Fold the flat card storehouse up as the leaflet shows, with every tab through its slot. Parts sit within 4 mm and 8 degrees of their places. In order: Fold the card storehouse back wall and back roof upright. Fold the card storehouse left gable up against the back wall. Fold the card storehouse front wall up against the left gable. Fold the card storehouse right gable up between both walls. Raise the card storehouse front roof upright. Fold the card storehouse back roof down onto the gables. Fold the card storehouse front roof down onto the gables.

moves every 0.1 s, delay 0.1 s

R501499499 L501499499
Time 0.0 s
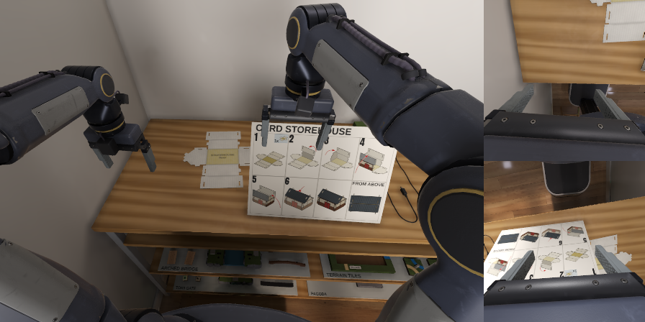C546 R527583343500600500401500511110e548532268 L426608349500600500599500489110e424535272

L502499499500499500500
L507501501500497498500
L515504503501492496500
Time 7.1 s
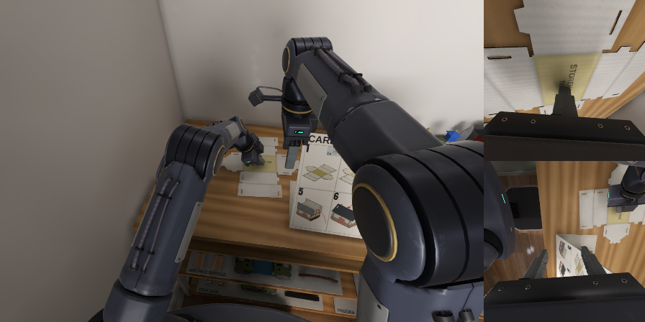C546 R527597348500600495506505600060e535534271 L519659401547586519506475597000e478569323

R488518516 L472502493499500501500
R488518516 L471502492
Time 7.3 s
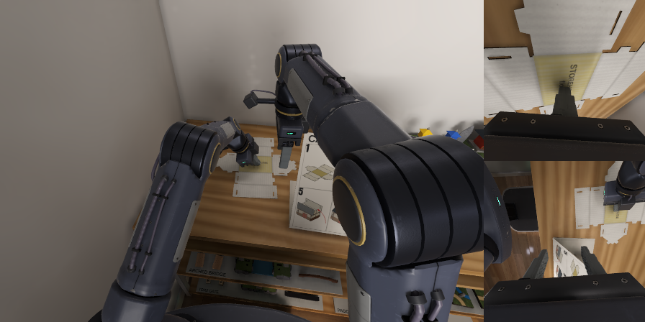C546 R525600351500600495506505600060e532536275 L514658400547586519506475597000e476568323

R488518516 L472503490
R488517516 L473502488
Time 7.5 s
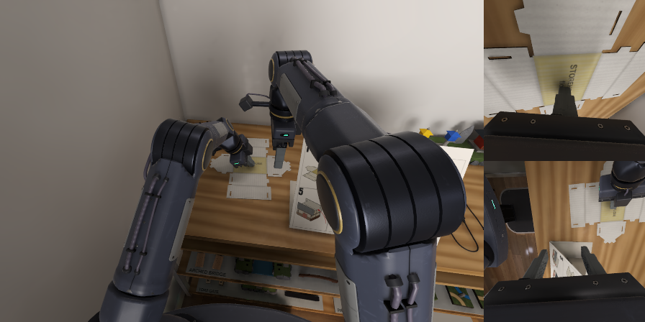C546 R522605355500600495506505600060e530538279 L509658399547586519506476597000e473566322

R489518516 L476502483
R488518516 L479503479
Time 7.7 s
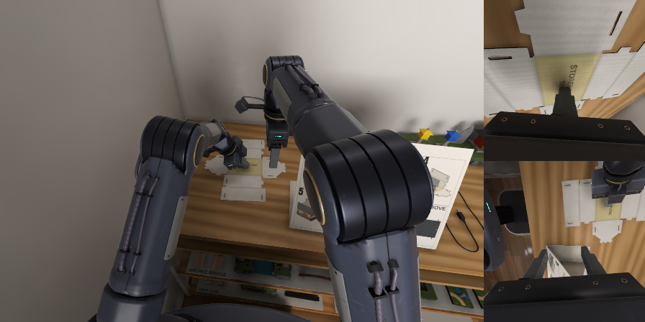C546 R520608359500600495506505600060e528541282 L504658396547586519506475597000e470563322

R489519516 L482503476
R489519516 L485502474
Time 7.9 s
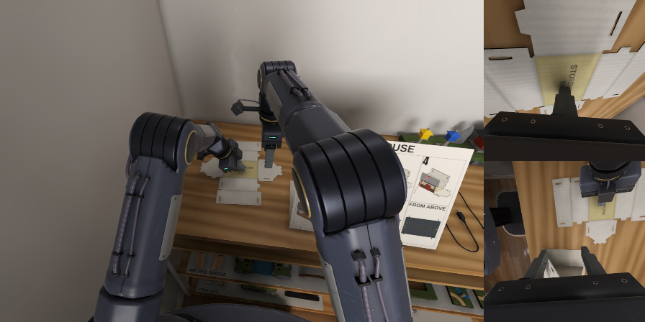C546 R517612362500600495506505600060e526544286 L500658392547586519505475597000e467560320

R489519516 L488503473
R488518515 L490503472
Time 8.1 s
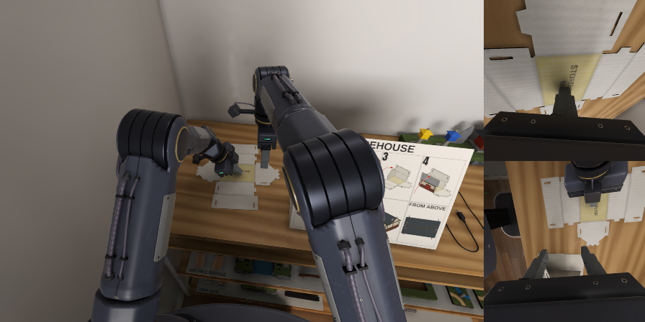C546 R515617366500600495506505600060e524547290 L497658388547586519505475597000e464557318

R488519514 L491502471
R488520514 L492503470
